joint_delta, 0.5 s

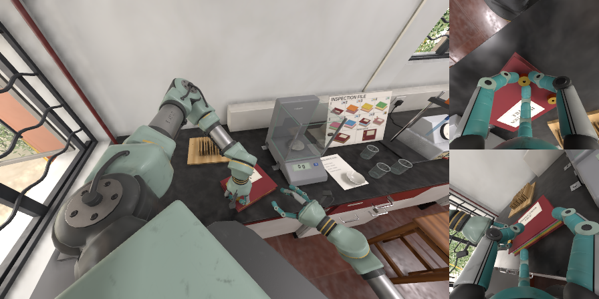R joints 36 28 -65 95 -71 25 -91, 465 88 979, 20 97 -15, 16 -19 -97, 69, tips 0 -8 147, 53 28 147, -51 30 147. L joints 93 45 -130 129 -135 71 -146, 347 225 921, 0 1 -100, -80 60 0, 20, tips 0 17 147, 14 -11 147, -18 -6 147. Torso joints 489. Base. Head 43 45. Camera 85 57 1527, 51 48 -71, 68 -73 0

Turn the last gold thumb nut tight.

Rt500500500i500500500m500500500 L500500500500500500499518t500510500i509497500m494493500 B500500500
